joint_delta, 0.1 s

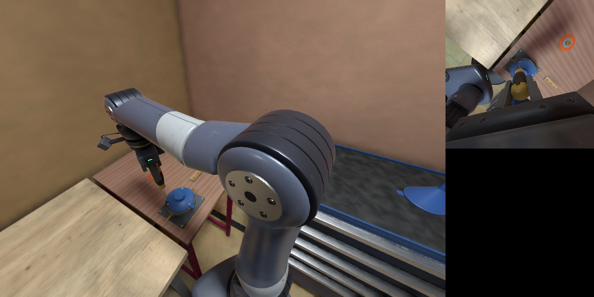R joints -29 13 77 -1 89 -70, 403 188 239, 2 0 -100, 99 15 2, 31. Torso joints 476. Base. Camera 19 121 612, 71 -30 -64, -39 -92 0

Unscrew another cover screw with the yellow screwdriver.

R502501499503501788491
